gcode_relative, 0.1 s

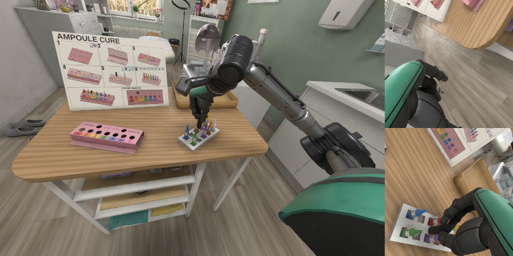R 472 -271 946, -4 -21 -98, 100 2 -5, 9, tips 16 36 124, 23 60 125, 7 60 125, -10 40 58, -21 40 53. L 484 377 950, 19 28 -94, -82 57 1, 61, tips 15 5 124, 15 -99 126, 6 -44 74, -10 -40 66, -21 -39 60. Base. Head -30 28. Camera 188 -46 1198, 63 -44 -65, -48 -87 12

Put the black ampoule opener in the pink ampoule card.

T1 G91 G1 X8.7 Y15.5 Z4.3 A0.1 B0.0 C3.6 S0.0
T1 M100 (little) -0.4 1.0 -1.8
T2 G91 G1 X0.0 Y0.0 Z0.0 A0.0 B0.0 C0.0 S61.4
